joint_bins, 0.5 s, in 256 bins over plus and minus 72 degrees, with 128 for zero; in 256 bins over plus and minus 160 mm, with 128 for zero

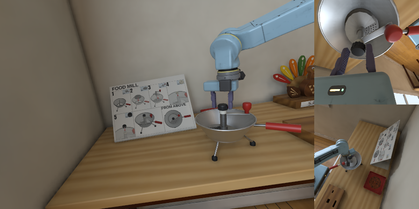R joints 3 29 61 93 -52 88 -103, 439 302 166, 1 1 -100, -64 -77 -1, 42. Torso joints 416. Camera -30 531 338, 96 3 -26, -2 -99 -17

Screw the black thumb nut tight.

138 147 157 124 96 147 42 150 128
